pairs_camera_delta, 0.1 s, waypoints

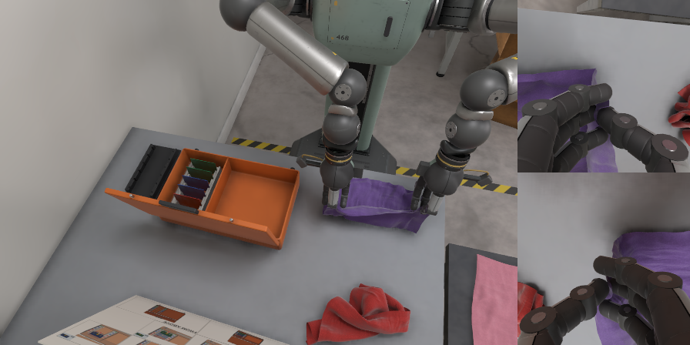R 189 75 886, 8 73 67, 29 -67 69, 0, tips 0 -4 143, 23 1 144, 0 12 148, -23 1 144. L 397 86 844, -4 73 68, -29 64 -71, 0, tips 0 3 142, 23 -2 144, 0 -12 147, -23 -2 144. Base. Camera 896, -9 -55 -83

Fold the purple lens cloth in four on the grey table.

R: position x=-3 y=+11 z=-4 rotation rx=-0.7 ry=+0.1 rz=+0.4 thumb thumb_x=+0 thumb_y=+8 thumb_z=-4 index index_x=+0 index_y=+1 index_z=+0 middle middle_x=+0 middle_y=-11 middle_z=-4 ring ring_x=+0 ring_y=+0 ring_z=-1 | L: position x=-3 y=+7 z=-4 rotation rx=+0.5 ry=-0.2 rz=-0.5 thumb thumb_x=+0 thumb_y=-5 thumb_z=-3 index index_x=+0 index_y=+0 index_z=+0 middle middle_x=+0 middle_y=+11 middle_z=-4 ring ring_x=+0 ring_y=+0 ring_z=+0 | base forward=+0 left=+0 turn_left=+0.0
